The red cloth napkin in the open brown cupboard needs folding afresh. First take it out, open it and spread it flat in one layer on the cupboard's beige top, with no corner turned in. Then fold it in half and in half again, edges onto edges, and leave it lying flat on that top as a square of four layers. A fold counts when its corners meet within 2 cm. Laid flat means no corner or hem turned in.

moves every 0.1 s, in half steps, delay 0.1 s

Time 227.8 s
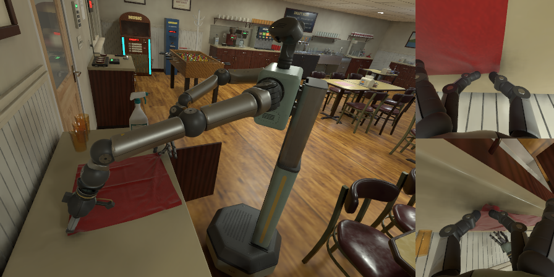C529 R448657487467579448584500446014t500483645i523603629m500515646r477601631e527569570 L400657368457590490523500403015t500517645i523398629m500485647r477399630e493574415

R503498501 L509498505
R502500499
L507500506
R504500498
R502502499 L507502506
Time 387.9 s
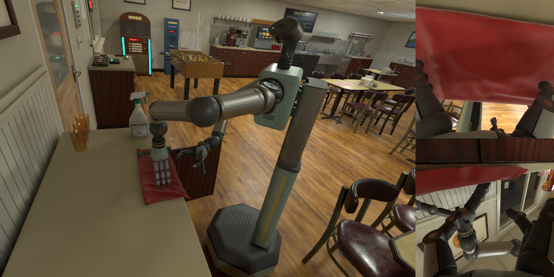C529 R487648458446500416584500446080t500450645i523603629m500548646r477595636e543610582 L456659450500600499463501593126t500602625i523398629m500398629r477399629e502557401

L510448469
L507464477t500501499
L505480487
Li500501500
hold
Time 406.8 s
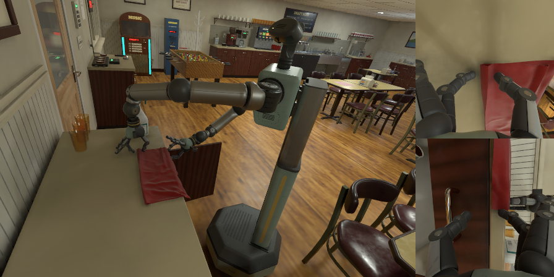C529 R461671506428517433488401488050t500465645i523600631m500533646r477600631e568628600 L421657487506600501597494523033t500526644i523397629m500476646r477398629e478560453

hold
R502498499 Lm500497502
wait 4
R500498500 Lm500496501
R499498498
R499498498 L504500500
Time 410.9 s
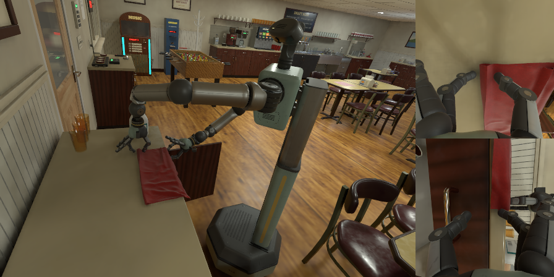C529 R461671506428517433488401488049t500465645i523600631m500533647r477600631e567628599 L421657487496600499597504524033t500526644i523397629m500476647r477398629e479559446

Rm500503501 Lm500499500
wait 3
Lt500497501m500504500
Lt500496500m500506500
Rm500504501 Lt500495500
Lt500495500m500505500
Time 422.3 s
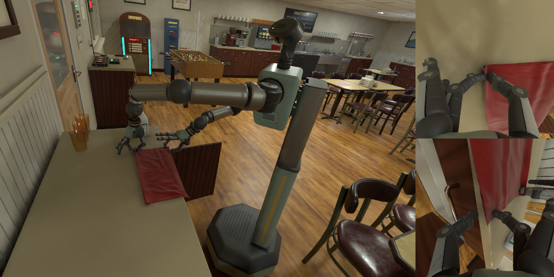C529 R459662503428564473440424477025t500479645i523603629m500521647r477603629e557624589 L417657486495600499597505524000t500511643i523411640m500495644r477423645e479559448

Rm500497500
R503500501
hold
Rm500496500
hold
Rm500496499
Rm500496499
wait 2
Rt500504500m500498500 L507496501
R503498501t500506500m500499500 L510496502
R503496501 L511498504
Rt500506500 L512498503
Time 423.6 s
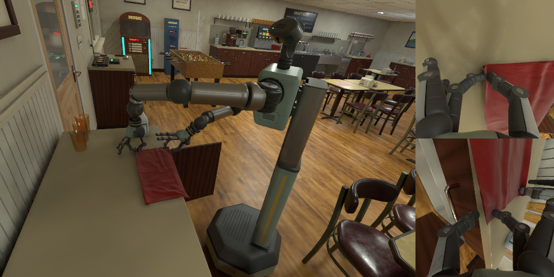C529 R459661503428565473440424477021t500482645i523603629m500521647r477603629e557624589 L418657486495600499597506524000t500511643i523411640m500495644r477423645e479559448

R503494501t500506500 L512498503
R503494501t500506500 L511496504
Rt500506500
Rt500506500 L505498502
Rt500506500 L504498500
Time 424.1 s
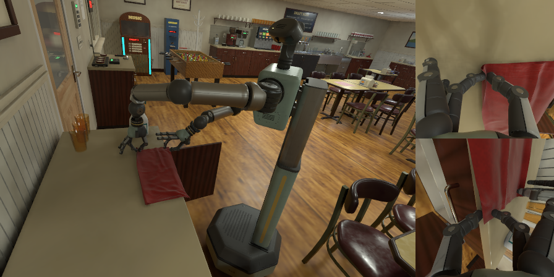C529 R459661503429565473440424477013t500490645i523603629m500520647r477603629e557624589 L420657487495600499597506524000t500511643i523411640m500495644r477423645e479559446

Rt500506500
Rt500506500
Rt500506497i500499501m500490497r500499501
Rt500506497i500497503m500489497r500496503
Ri500495504m500490497r500496504
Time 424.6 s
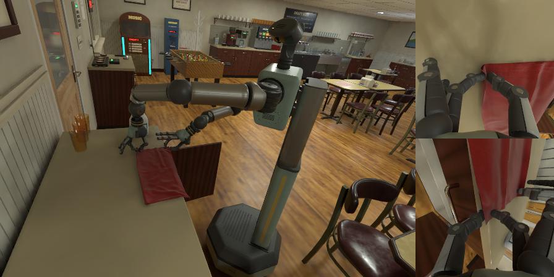C529 R459661503429565473440424477003t500496645i523603629m500517646r477603629e557624589 L420657487495600499597506524000t500511643i523411640m500495644r477423645e479559446

Ri500496503r500495504
hold
Ri500498502
Rr500499501
Rr500499501
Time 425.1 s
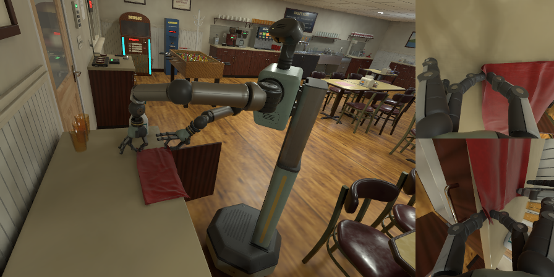C529 R459661503428565473440424477001t500497644i523598633m500516646r477597634e557624589 L420657487495600499597505524000t500511643i523411640m500495644r477423645e479559446

Ri500500499
Ri500502499
hold
Ri500499501
R501498502
R503494501502498505500 L503492501500502500500
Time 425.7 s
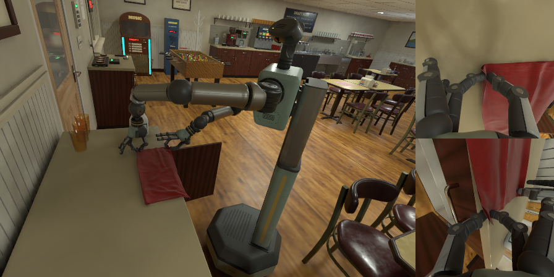C529 R459661503428565473440424477001t500497644i523598633m500516646r477596634e557624589 L420657487495600499597505524000t500511643i523411640m500495644r477423645e479559446

R503490501506494508500 L503488503501502497500
R503484503507490510500 L503484503500502496500
R503482503508490512500 L503484503500504496500
R503484503510490513500t500504498m500493498 L504484505501504497500
R505484502509490511500t500505498m500492498 L503482503501502497500
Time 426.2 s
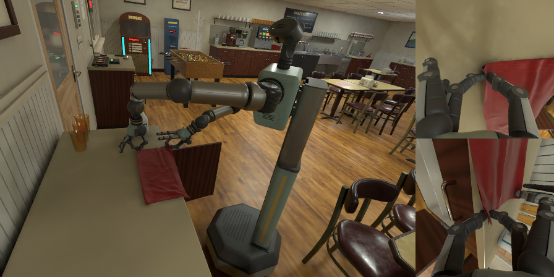C529 R459658503426561472447421470000t500497644i523596635m500515646r477596634e556622592 L420655488497600499598503521000t500511643i523411640m500495644r477423645e479558448

R505484502507492510500i500499501m500491497r500498501 L503482503501502497500
R505488502506494508500t500507497m500489496 L503486503501502497500
R503492503503496507500t500508496m500488495r500498502
R503496501t500509496i500501499m500486495r500498501
Rt500509495m500485494r500498502 L504498500
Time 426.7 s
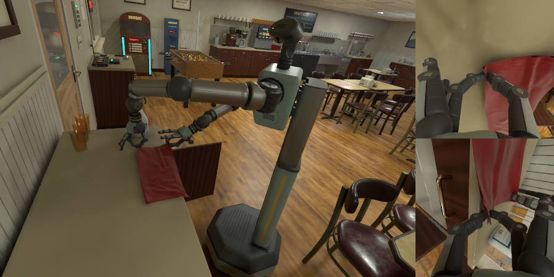C529 R459655503422556471456419461000t500497644i523595635m500515646r477595635e555619596 L420652488500600500598500520000t500511643i523411640m500495644r477423645e479557449

Rt500510495i500501499m500484494r500499500
Rt500511494i500498501m500483492r500498501
Rt500512494i500497502m500481492r500499500
Rt500512493i500496503m500480491r500497502
Rt500513493i500495503m500479491
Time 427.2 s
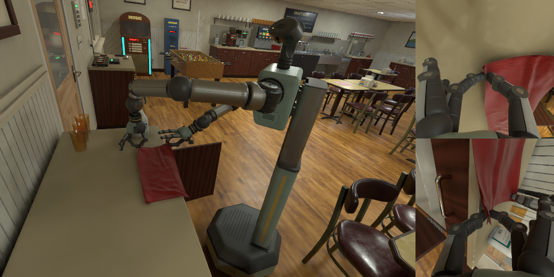C529 R459655503422556471457419461000t500498644i523594636m500515646r477592637e555619596 L420652488500600500598500520000t500511643i523411640m500495644r477423645e479557448

Rt500514492m500478490r500497502
R503492501506496504500t500515492m500477489 L503492501500504500500
R503486501512492508500t500515491i500498502m500476488r500498501 L503486501500506500500
R502480504516490511500t500516491i500498502m500474488r500498501 L503480503500508500500
R500478504517488514500t500517490i500497502m500473487r500498501 L503478503500510500500
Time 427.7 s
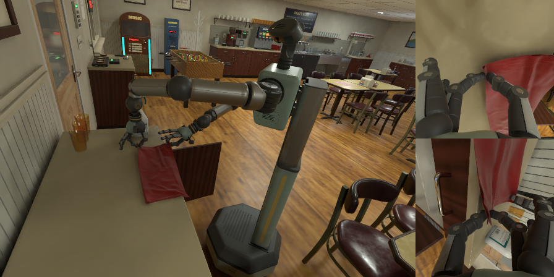C529 R459654503422555471460419457000t500498644i523589639m500515646r477589639e554617597 L420650488500600500598500517000t500511643i523411640m500495644r477423645e479556449

R500476504521486517500i500499500m500472486r500498501e477464517 L503474503500512500500
R502476504523486516500t500518489m500471485r500498502 L503474501500512500500
R502476504523486516500t500519488i500498501m500470484r500497502 L503476501500512500500
R502476504521486517500t500520488i500497502m500469483 L503476501500512500500
R502474504521486517500t500520487i500496502m500468482 L503474503500512500500e499480518
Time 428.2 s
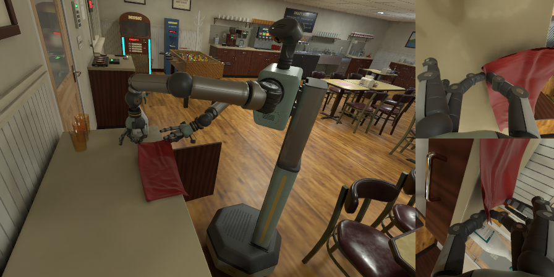C529 R459648504418549471478425438000t500498644i523587640m500515646r477586641e548609601 L420645488500600500600500507000t500511643i523411640m500495644r477423645e479553448

R502474504521488517500t500521487i500497502m500467482r500498501 L503474503500512500500e500478515
R500476504523488518500t500522486i500497501m500466480r500498501 L502474504500512500500e500480515
R500476504523486518500i500498501m500465480r500498501 L503476501500512500500e500482515
R501474502521486517500t500523485i500498501m500464479r500497501 L503476501500512500500
R502474504521486517500i500498501m500463478 L503474501500514500500
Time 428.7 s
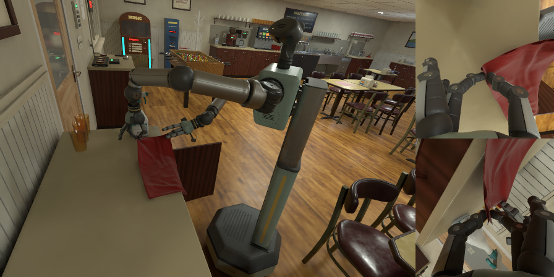C529 R458642505414541469498438422000t500498644i523582643m500515646r477583643e544599604 L419639489500600500600500496000t500511643i523411640m500495644r477423645e479547450

R502472504520486515500t500524484m500462477r500498501 L502470504500514500500
R502468504520488515500t500525483i500498501m500462476r500498501 L502468504500516500500
R501460502517492514500i500498501m500461475e486460504 L503460503500524500500
R499454503515494513500i500498501r500498501e486460504 L503454503500528500500
R501450502515494513500i500498501 L502450504500530500500
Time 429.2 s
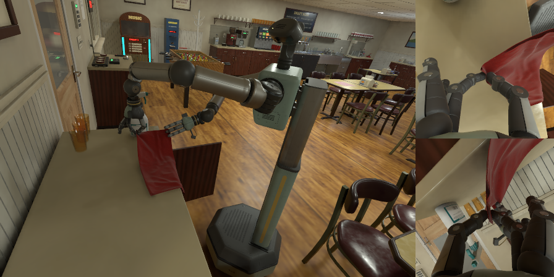C529 R458634506412535467515454412000t500498644i523580644m500515646r477580644e540589606 L419631489501600500598499480000t500511643i523411640m500495644r477423645e480542451

R502450504515494513500 L502450504498530501500e506468524
R500448504513494514500 L502450505500532500500e509460525
R500452504513494514500 L504450505500530500500
R502452504515494513500r500499500 L503450503500530500500
R501448502515494513500i500499500 L501448502500530500500
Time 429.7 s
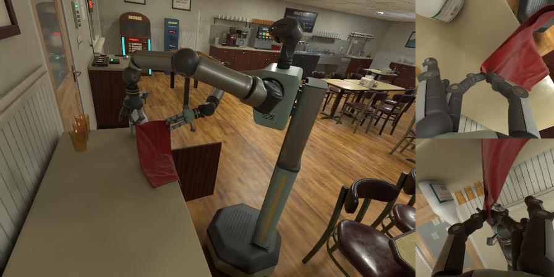C529 R457621506410528466525468409000t500498644i523578645m500515646r477579645e538579608 L418618490501600500588499453000t500511643i523411640m500495644r477423645e483532454

R501444502513496514500 L503446501500530500500
R501440502513498514500e495462502 L503440503500530500500
R501438502510496513500e495460504 L503436503500530500500
R501438502510496513500e498462505 L503438501500530500500e517466534
R503448501509498509500e500472504 L504450500500524500500e516466530
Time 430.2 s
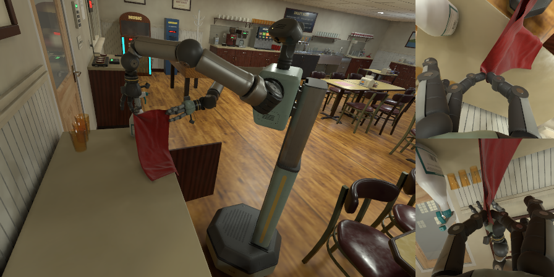C529 R457606506409521465532483407000t500498644i523577645m500514646r477577645e537569609 L418603491501600500571499430000t500511643i523411640m500495644r477423645e485525459

R503462501507498506500 L505464502500516500500e510478528
R503480501 L504480500500508500500e504494518
R502494499501500502500
R502498499
hold
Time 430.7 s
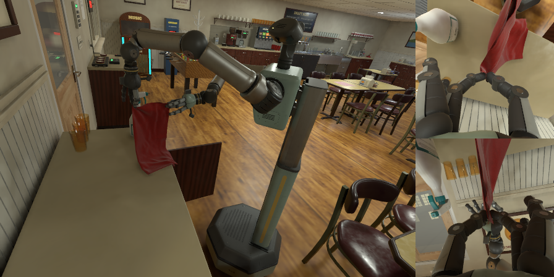C529 R456598506408518465534490407000t500498644i523577645m500514646r477577645e537564610 L418595491501600500561500421000t500511643i523411640m500495644r477423645e488519462

hold
hold
hold
hold
R503498503
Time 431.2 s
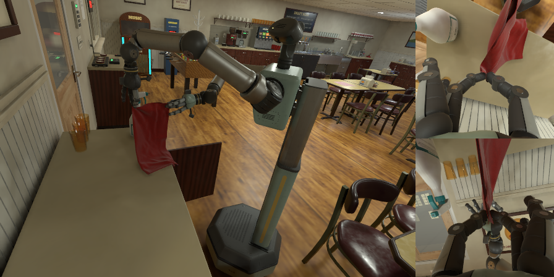C529 R456598506408518465534490406000t500498644i523577645m500514646r477577645e537564610 L418595491501600500561500421000t500511643i523411640m500495644r477423645e488519462

hold
hold
hold
R488498497501494502500 L495498489496498506500
R472498491501488502500 L483498477493498510500
R463498490501486502500 L476498471492496510500
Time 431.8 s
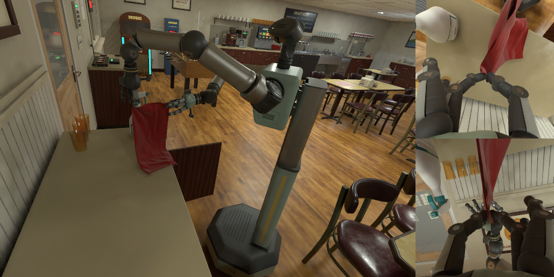C529 R455598506409518463535490407000t500498644i523577645m500514646r477577645e537564610 L417595490499600499562500421000t500511643i523411640m500495644r477423645e488519462

R463498490501486502500 L473498470492496510500
R464496492501486502500 L474498472492496512500
R470496492501486502500 L480496476492496510500
R484496494 L491496484
hold
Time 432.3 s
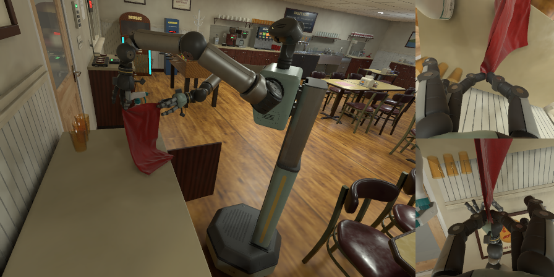C529 R445598503414517452547492412000t500498644i523577645m500514646r477577645e536564608 L409595482490599492565500424000t500511643i523411640m500495644r477423645e488519461

L504498500501500502500
hold
hold
L505498502
hold
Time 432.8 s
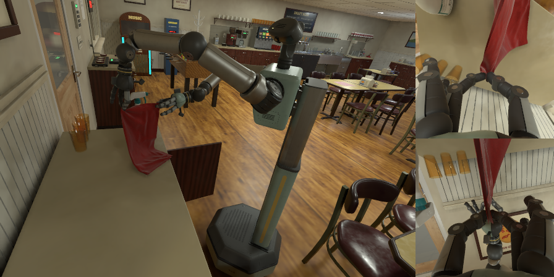C529 R444598502414517451548492413000t500498644i523577645m500514646r477577645e535564608 L409595481489599491565500424000t500511643i523411640m500495644r477423645e488520461

hold
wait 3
R494508501502500499500 L496510500498502501500
R484520503504502500500 L485524500498504501500
R475528503504504500500 L478532501498506501500
R471530504504504500500 L475534498499508503500
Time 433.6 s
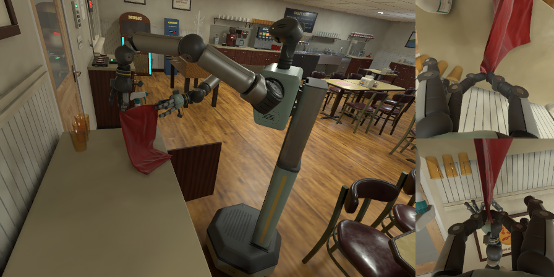C529 R441601503414518452547493412000t500498644i523577645m500514646r477577645e535564607 L406598481489599491563500422000t500511643i523411640m500495644r477423645e487522463

R474532501504504500500e491510475 L476534500499508503500
R475530503506504499500 L478534499499506503500
R475528503507504501500 L478534499499506503500
R476530504507504501500 L478532499499508503500e481576550
R478528501504504500500 L481530502499508503500e485584559
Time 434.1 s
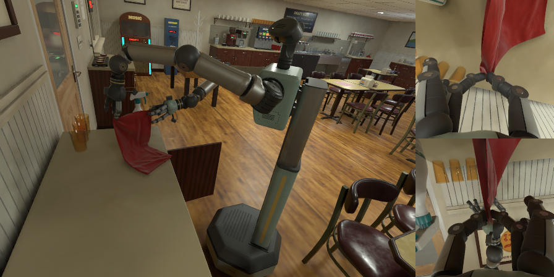C529 R433610503412520457544498410000t500498644i523577645m500514646r477577645e532568600 L398608480487599490558500419000t500511643i523411640m500495644r477423645e483532469

R481522502 L487528501499504503500e492558541
R490512502502502499500 L496514500499502503500e498526521
L505500498e499510507
hold
hold
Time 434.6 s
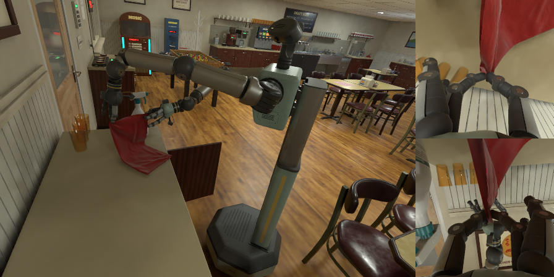C529 R429614503411521459542500409000t500498644i523577645m500514646r477577645e531570596 L394613481485598490555500417000t500511643i523411640m500495644r477423645e481543476

hold
hold
R503498501
hold
hold
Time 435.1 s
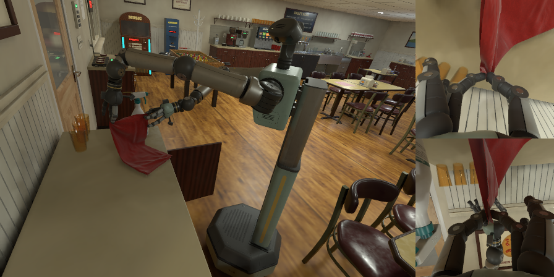C529 R429614503411522459542500409000t500498644i523577645m500514646r477577645e531570596 L394613481485598490555500417000t500511643i523411640m500495644r477423645e481543476

R506498499503498501500 L513500494500504500500
R509504496510494502500 L517504488499508498500e498488472
R512508492516490502500 L524508480501510497500e498482452
R515510489521488502500 L531510475501514497500
R517510488523486503500 L532510474501516497500
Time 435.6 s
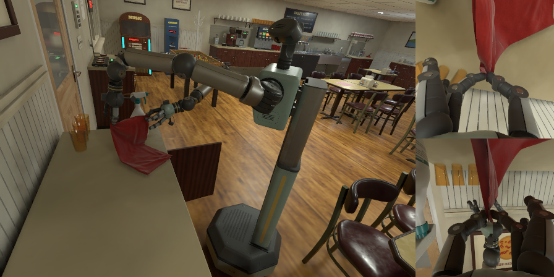C529 R431616502413524456547508412000t500498644i523577645m500514646r477577645e531569596 L397614478486599491550499414000t500511643i523411640m500495644r477423645e480539469

R517510488523486503500 L531510477501516497500
R516510491522486501500 L530510478501516497500
R516512491522488501500 L530510478501516497500
R514510492523488503500 L530510478501516497500
R515512489523486503500 L531512475501516497500
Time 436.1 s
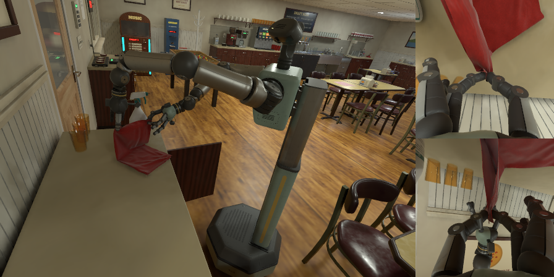C529 R434620499419532452557527422000t500498644i523577645m500514646r477577645e530563594 L404618471487599494536499407000t500511643i523411640m500495644r477423645e482535450

R515510489522486501500e494478481 L529510476501516497500
R517512488522486501500e495474480 L529510476503516497500
R515510489523486503500 L530512478501518497500
R517512488522486501500 L528512479501516497500
R516510491522488501500 L527510481501516497500
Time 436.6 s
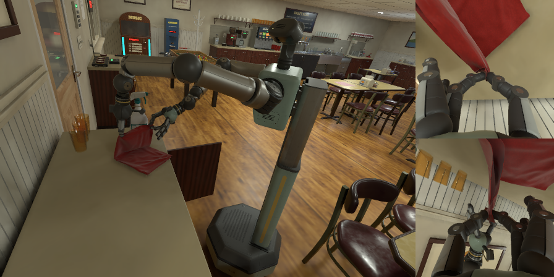C529 R438623495424541449565543438000t500498644i523577645m500514646r477577645e529557590 L411622465489599497521499402000t500511643i523411640m500495644r477423645e485535437

R516514491522486501500 L527512481501516497500
R517512488521484504500 L525514482501514497500
R516512491519484503500 L524514485501514497500
R515514493519484503500e499504492 L523514488500514496500
R516514493521482502500e498510495 L524514489498514496500
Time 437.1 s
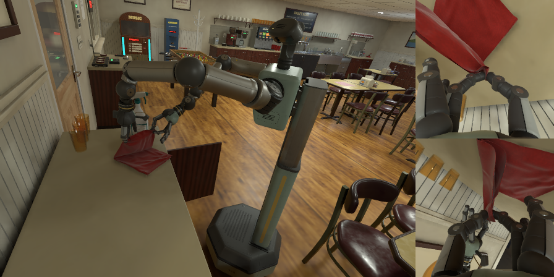C529 R441628492431550448572555457000t500498644i523577645m500514646r477577645e528552586 L417626460492600499507500400000t500511643i523411640m500495644r477423645e488536429

R516514493521482502500e499506492 L522514490498512496500
R516512493519482503500e499506492 L522514490501512497500
R517514490519482503500e497508488 L522516490501514497500
R516514491519482503500e497508488 L522514490500514496500
R517514490520482500500e495510485 L523516492500514496500
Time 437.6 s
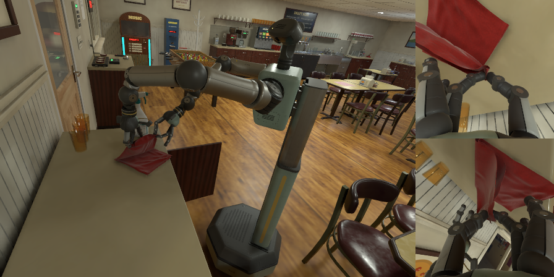C529 R445632490438558447575563481000t500498644i523577645m500514646r477577645e528553584 L422630457495600500495500400000t500511643i523411640m500495644r477423645e490537424

R516516493520482500500e497506484 L523516492498514496500e500516491
R516516493519482503500e496504482 L522516490499512498500e500520489
R516514493519482503500e497508484 L522516490501512497500e500522489
R516512491519482503500e499504483 L522514490500514496500
R517514490519482503500e497506479 L523514492500514496500
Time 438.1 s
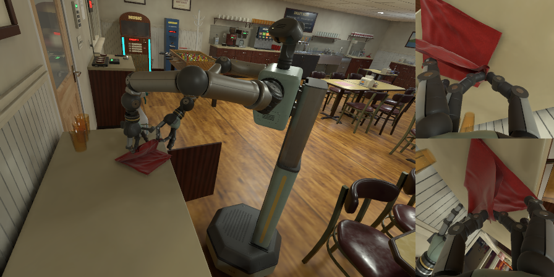C529 R449637487446567448576565505000t500498644i523577645m500515646r477577645e527554581 L427636455498600500483500402000t500511643i523411640m500495644r477423645e491541420

R518516492519482503500e498508481 L521516493499514498500
R518518492519482503500e495518480 L522518490499512498500
R518520492519480503500e496524482 L524520489499512498500
R519520489517480503500e498516481 L522520490500514500500
R521524488515480504500e497514479 L524522489500514500500e507524481
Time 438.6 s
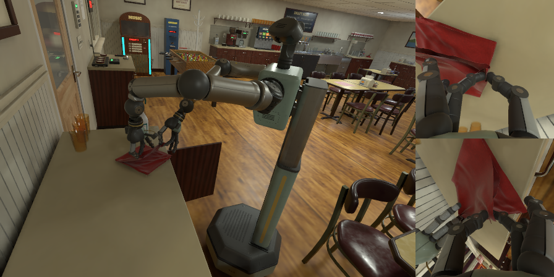C529 R453643485454574452571564530000t500498644i523577645m500515646r477577645e527557577 L432641452501600500470500404000t500511643i523411640m500495644r477423645e492543417

R519520489515480504500e498514481 L524520489501512502500e508524479
R518520492514480502500e500518485 L524520489500512500500e505518487
R516514493510484502500e496516486 L517514494500510500500
R512508497505490502500e498508490 L513508499500506500500
Re497506493
